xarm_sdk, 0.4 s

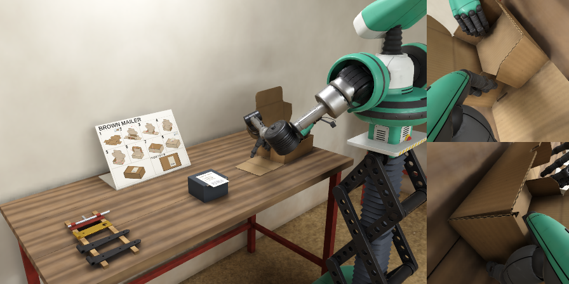R 502 -143 868, 46 -5 -89, -7 99 -9, 5, tips 15 36 124, 20 56 122, 4 57 124, -12 56 121, -27 57 109. L 485 153 908, 23 4 -97, -14 99 0, 96, tips 15 16 121, 21 -106 124, 4 -109 124, -12 -109 120, -28 -108 100. Base. Camera -637 1364 1559, 72 -60 -34, -64 -76 -3
right.set_servo_cartesian([501.8, -143.4, 868.0, -174.4, 26.9, -173.6])
right.set_gripper_position(47)
right.move_thumb(15.2, 36.2, 123.7)
right.move_index(20.1, 56.2, 122.4)
right.move_middle(4.3, 56.8, 124.0)
right.move_ring(-12.2, 56.2, 121.0)
right.move_little(-27.1, 56.9, 109.3)
left.set_servo_cartesian([485.1, 153.4, 907.9, 179.7, 13.3, -172.2])
left.set_gripper_position(850)
left.move_thumb(15.0, 15.5, 121.1)
left.move_index(21.0, -105.7, 124.1)
left.move_middle(3.8, -109.4, 123.7)
left.move_ring(-12.1, -109.4, 120.0)
left.move_little(-28.3, -107.5, 100.2)
base.move(0.0, 0.0, 0.0)

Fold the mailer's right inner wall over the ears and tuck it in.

right.set_servo_cartesian([501.3, -148.6, 850.8, -173.4, 25.8, -173.2])
right.set_gripper_position(0)
right.move_thumb(16.2, 47.7, 120.1)
right.move_index(20.9, 55.8, 123.3)
right.move_middle(4.6, 55.6, 123.7)
right.move_ring(-12.1, 55.1, 120.3)
right.move_little(-27.2, 56.8, 109.3)
left.set_servo_cartesian([482.2, 209.8, 907.2, 179.8, 13.2, -172.2])
left.set_gripper_position(845)
left.move_thumb(15.0, 15.6, 121.0)
left.move_index(21.5, -108.7, 121.9)
left.move_middle(3.8, -109.6, 123.6)
left.move_ring(-12.1, -109.6, 119.9)
left.move_little(-28.5, -106.8, 100.1)
base.move(0.0, 0.1, 0.0)
